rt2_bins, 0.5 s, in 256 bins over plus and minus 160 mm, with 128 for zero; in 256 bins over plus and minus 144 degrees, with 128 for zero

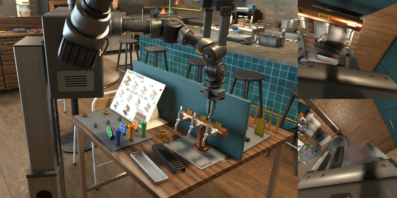R 436 -341 690, 0 0 -100, 0 -100 0, 110. L 622 93 272, 0 0 -100, 47 -88 0, 9. Base. Camera 140 -1113 817, 14 92 -36, 99 -15 2

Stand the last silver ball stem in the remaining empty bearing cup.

0 128 128 128 128 128 128 0 128 128 121 128 128 128 238 128 128 128
